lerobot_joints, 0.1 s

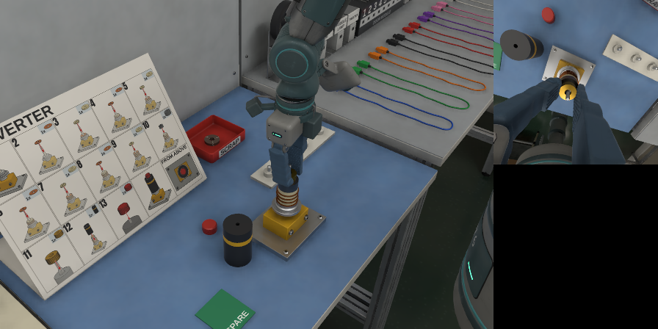R joints 6 40 118 -11 23 -164, 497 -71 148, -2 -7 -100, -21 -97 8, 26. Torso joints 337. Base. Camera 334 632 748, 26 -73 -64, -94 -34 1
{"j1.pos": 6.5, "j2.pos": 39.9, "j3.pos": 117.7, "j4.pos": -11.0, "j5.pos": 23.0, "j6.pos": -164.2, "grip.pos": 29, "t1.pos": 336.6, "forward.pos": 0.0, "left.pos": 0.0, "turn_left.pos": 0.0}

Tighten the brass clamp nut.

{"j1.pos": 6.5, "j2.pos": 39.9, "j3.pos": 117.8, "j4.pos": -10.3, "j5.pos": 22.9, "j6.pos": -159.3, "grip.pos": 18, "t1.pos": 336.6, "forward.pos": 0.2, "left.pos": -0.1, "turn_left.pos": 0.0}
